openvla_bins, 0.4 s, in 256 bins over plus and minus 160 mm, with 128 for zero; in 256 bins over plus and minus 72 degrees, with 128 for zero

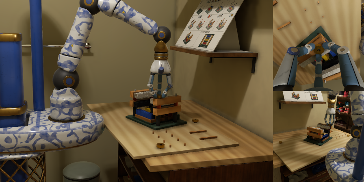R 99 13 1379, -3 98 19, -84 -13 53, 25, tips 0 -19 148, 19 10 148, -18 11 148. Base. Camera 445, 3 -98 -20

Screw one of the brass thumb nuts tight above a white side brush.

128 128 128 126 217 146 13 128 141 121 110 119 116 145 118 117 128 128 128
